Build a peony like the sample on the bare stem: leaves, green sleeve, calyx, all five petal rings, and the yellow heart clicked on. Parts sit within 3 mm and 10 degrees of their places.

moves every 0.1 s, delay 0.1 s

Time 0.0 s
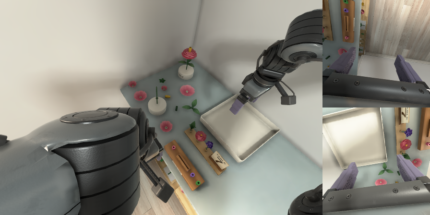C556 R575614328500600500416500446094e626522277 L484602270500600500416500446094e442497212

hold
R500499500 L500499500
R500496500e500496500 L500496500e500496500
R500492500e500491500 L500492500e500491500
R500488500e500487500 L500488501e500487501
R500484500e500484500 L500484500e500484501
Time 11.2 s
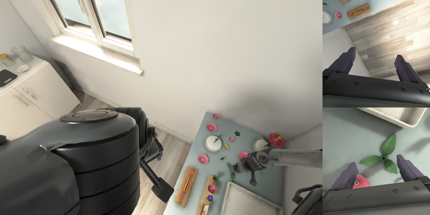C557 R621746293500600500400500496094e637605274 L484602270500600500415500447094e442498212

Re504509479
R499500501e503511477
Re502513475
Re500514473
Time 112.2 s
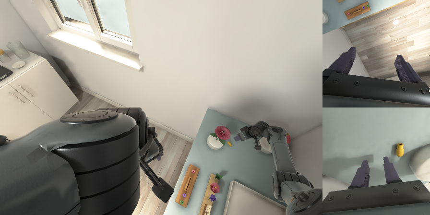C556 R634730340493598516407500463036e614640259 L490601270500600500415500447094e447496212

R484503492
R483503492
R483503493500499500500e490508489
R485502494
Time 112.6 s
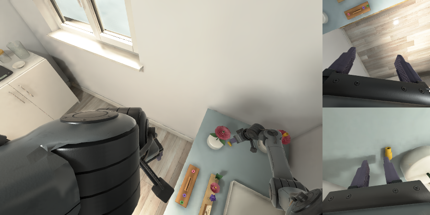C556 R627732337494598516407500463036e611643254 L490601270500600500415500447094e447496212

R487503494
R493506496
R498509499
R500510501
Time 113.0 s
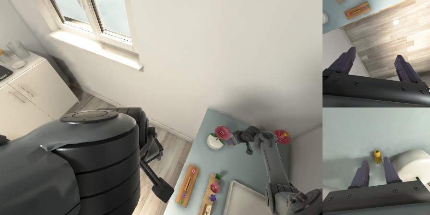C556 R621733335494598516407500462036e608645250 L490600270500600500415500447094e447496212

R499511501
R496508503
R494503505
R496500505
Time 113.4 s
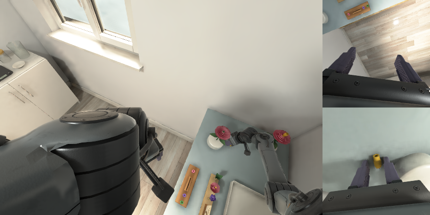C556 R621738335493598516407500462036e608645252 L490600270500600500415500447094e447496212

hold
hold
R500500499500500500492
hold
hold
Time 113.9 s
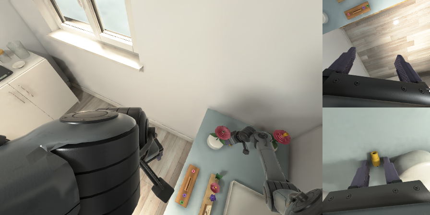C556 R620738337494598516407500462036e608645253 L490600270500600500415500447094e447496212

hold
R500500500500500500492
hold
R500500500500500500492
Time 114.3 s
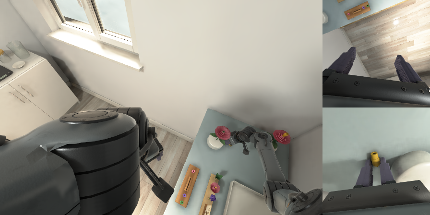C556 R620738336494598516407500462020e608645253 L490600270500600500415500447094e447496212

hold
R500500500500500500493
hold
R500500500500500500493
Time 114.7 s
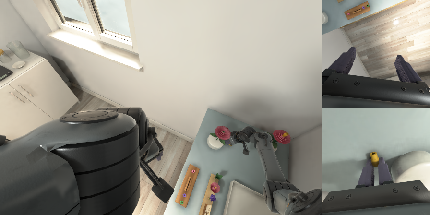C556 R620738336494598516407500462015e608645253 L490600270500600500415500447094e447496212

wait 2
R504494500
R510489500
R517485500501500501500
R518484498502499503500
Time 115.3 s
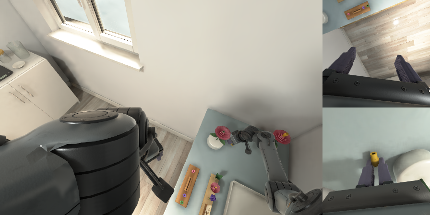C556 R623734336493598516407500462015e609645252 L490600270500600500415500447094e447496212

R510481497506497506500
R498479498511496509500
R491479498513495511500
R490478498514495512500
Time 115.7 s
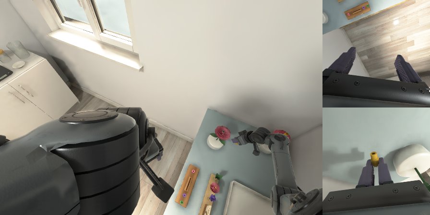C556 R625726335482595527410495458015e611644248 L490600270500600500415500447094e447496212

R490477499514496512500
R489478498514496511500
R489477498515497511500
R490477498515497511500
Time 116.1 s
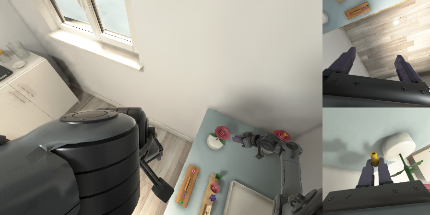C556 R620716335465582545414491450015e610645241 L490600270500600500415500447094e447496212

R490477499515497510500e503498483
R491476499515498510500e508495480
R492476497515499510500e505496481
R491476497516499510500e503496481
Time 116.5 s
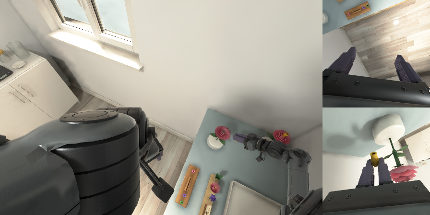C556 R616705334452563561417490445015e611644233 L490600270500600500415500447094e447496212

R490476498516499510500e504495481
R491475498516500509500e500497484
R492475497516501509500
R491476497517501509500
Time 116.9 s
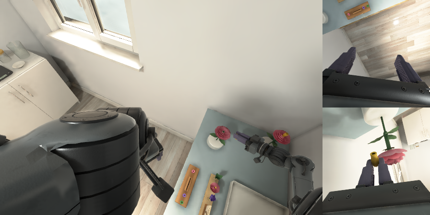C556 R612694333445540573419492443015e612643225 L490600270500600500415500447094e447496212

R489477499517501509500
R486479501516502509500
R483483504516503508500
R481487507516504508500
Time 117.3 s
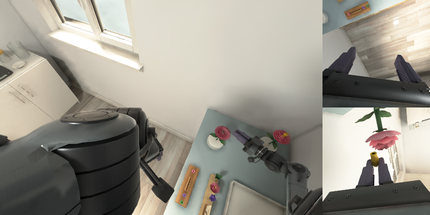C556 R607684333443513581418496443015e606645222 L490601270500600500415500447094e447496212

R481490509516504508500
R481494509515504507500
R483500508511503505500
R486505506507502503500
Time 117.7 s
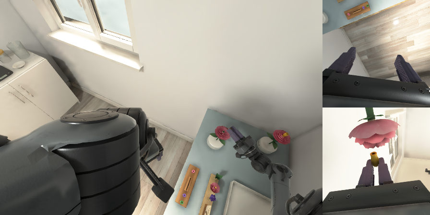C556 R599681336448487585415500448015e598649225 L490601270500600500415500447094e447496212

R493504503503501502500
R498502501
hold
hold
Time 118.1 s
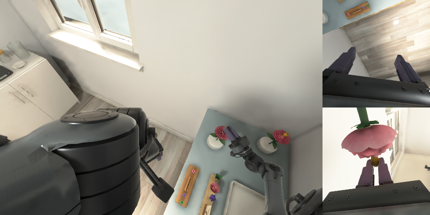C556 R596682338450482585414500449015e596650228 L490601270500600500415500447094e447496212

R500502500
R500505500
R500505501
R501504501
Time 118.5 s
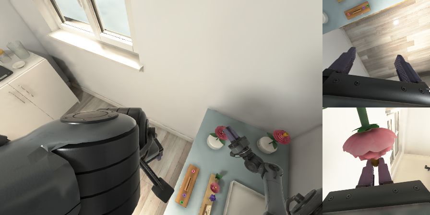C556 R596684338450483585414499449015e597650228 L490601270500600500415500447094e447496212

R501504500
R500504499
R500504500
R500504500
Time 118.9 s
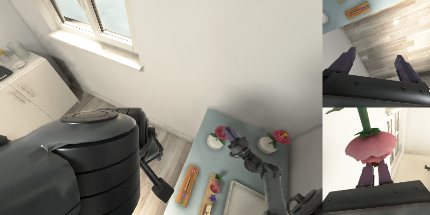C556 R596685338450483585414500449015e598650230 L490601270500600500415500447094e447496212

R500502500
hold
hold
R500503500
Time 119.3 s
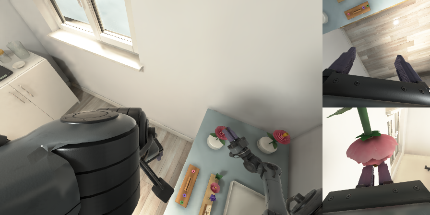C556 R596686338450483585414500449015e598650230 L490601270500600500415500447094e447496212

R500505500
R500506499
R500508499
R500511499
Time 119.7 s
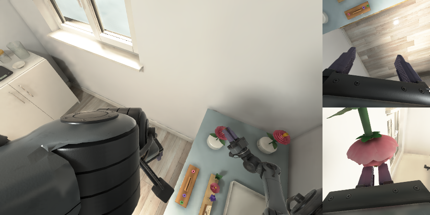C556 R596687338449481584414500448016e599649231 L490601270500600500415500447094e447496212

R500512499
R500512498
R500511498
R500509498
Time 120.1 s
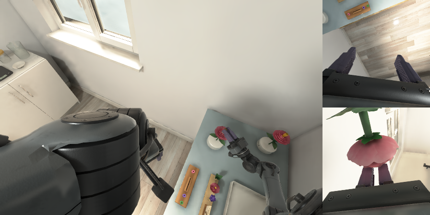C556 R596687338449479584415500448016e601649233 L490601270500600500415500447094e447496212

R500505498
R500502498
R500500498
R500499498
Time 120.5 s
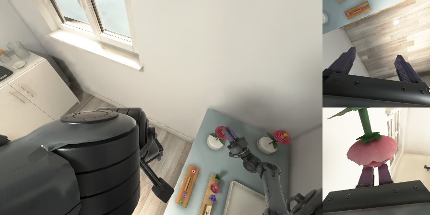C556 R596687338450482584414500449016e599649231 L490601270500600500415500447094e447496212

hold
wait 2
R501500499500500500511
hold
hold
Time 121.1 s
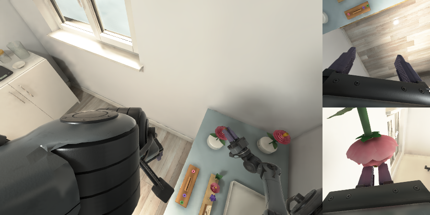C556 R596686338450482585414500449016e599650230 L490601270500600500415500447094e447496212

hold
hold
hold
R499500501497500498500
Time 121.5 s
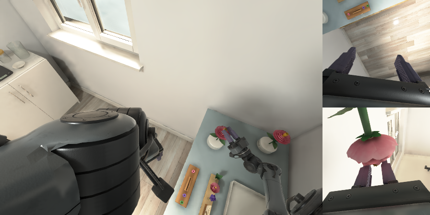C556 R596686337450483585414500449027e599649230 L490601270500600500415500447094e447496212

R498500502493500495500
R498501502490500494500e487503489
R499501502489500493500
R499500502491500495500
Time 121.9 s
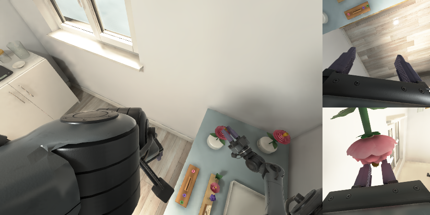C556 R595687338449496586414500449027e595650227 L490601270500600500415500447094e447496212

hold
R500500500499500499500
hold
hold
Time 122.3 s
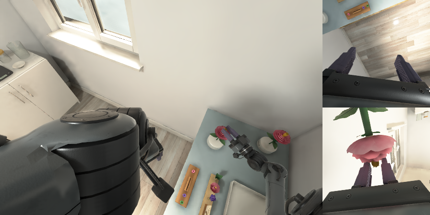C556 R595687338449503586414500449027e593650224 L490601270500600500415500447094e447496212

R501501501
R501501501500500500492
hold
hold
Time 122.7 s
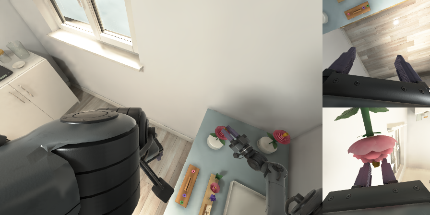C556 R596687339449503586414500449027e594650224 L490601270500600500415500447094e447496212

hold
R500500500501500500492
hold
hold
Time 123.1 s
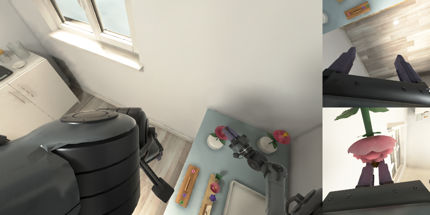C556 R596687339449503586414501449016e594650224 L490601270500600500415500447094e447496212

hold
R500502500499500500493
R500504500
R500506500
R500509500
R500511500
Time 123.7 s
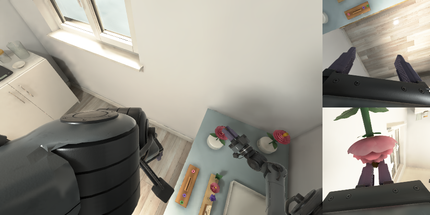C556 R595687339448502586414500448016e594650225 L490601270500600500415500447094e447496212

R501512499
R501511499498501499500
hold
R501507499
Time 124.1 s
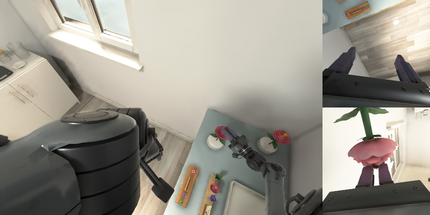C556 R595688339448500585415500448016e595650226 L490601270500600500415500447094e447496212

R501505499
R501501499
R501498499
R501496499
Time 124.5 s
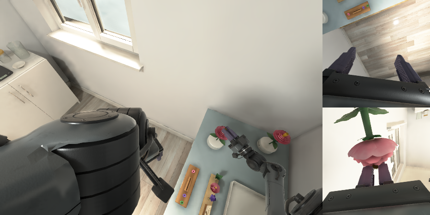C556 R595688339449502586414500449016e594650225 L490601270500600500415500447094e447496212

R501494500
R501494501
hold
R500497501
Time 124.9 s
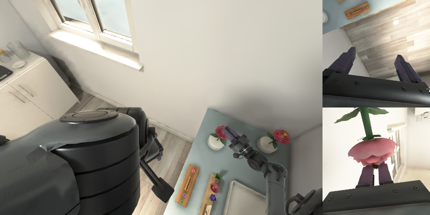C556 R596687339449504586414500449016e594650224 L490600270500600500415500447094e447496212

hold
hold
R500500501
R500503501
R500503501
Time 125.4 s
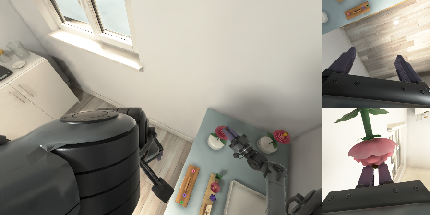C556 R596687339449503586414500449016e594650224 L490600270500600500415500447094e447496212

R501502501500500500516
R500502500
hold
hold
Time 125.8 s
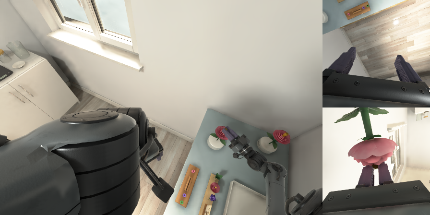C556 R596688339449503586414500449016e594650225 L490601270500600500415500447094e447496212

hold
R500502500500500500500
R501501499
R503497494
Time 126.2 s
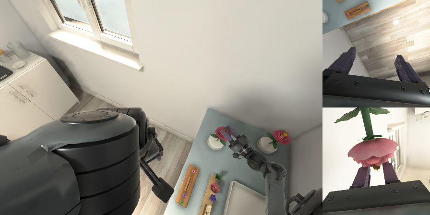C556 R596688339449503586414500449032e594650225 L490601270500600500415500447094e447496212

R507492488
R512485479
R517479472
R519477469e500493476
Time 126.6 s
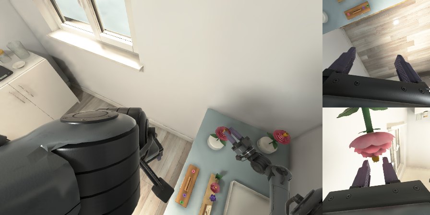C556 R599684334449503586414500449032e594649220 L490601270500600500415500447094e447496212

R518477471e504491475
R513482478e509489476
R509488485e508491484
R504494493
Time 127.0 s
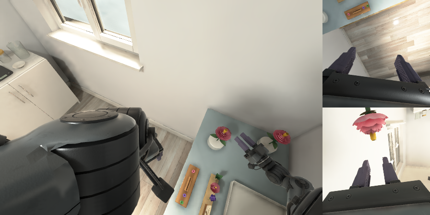C556 R606675321449503586414500449032e596645209 L490601270500600500415500447094e447496212

R501498498
hold
hold
hold
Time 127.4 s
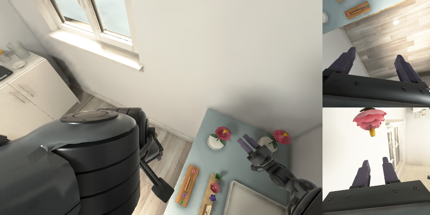C556 R607673319449503586414500449032e597644207 L490601270500600500415500447094e447496212

hold
hold
hold
hold
